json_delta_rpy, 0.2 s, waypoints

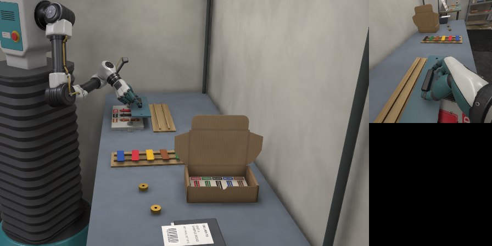R 210 -453 86, 41 -58 -71, -81 -59 2, 44, tips 14 6 124, 15 85 125, 7 45 63, -10 43 56, -22 42 51. Base. Camera -1174 -1407 652, 83 42 -37, 47 -88 3

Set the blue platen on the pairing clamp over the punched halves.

{"arm": {"position": {"x": -7.5, "y": 18.9, "z": 2.7}, "rotation": {"roll": 0.0, "pitch": 0.1, "yaw": -0.5}, "grip": 0.30, "thumb": {"thumb_x": 3.4, "thumb_y": 22.1, "thumb_z": -1.9}, "index": {"index_x": 1.8, "index_y": -20.3, "index_z": -2.0}, "middle": {"middle_x": 0.0, "middle_y": 0.0, "middle_z": -0.1}, "ring": {"ring_x": -0.1, "ring_y": 0.3, "ring_z": -0.1}, "little": {"little_x": 0.4, "little_y": 0.0, "little_z": 0.0}}}
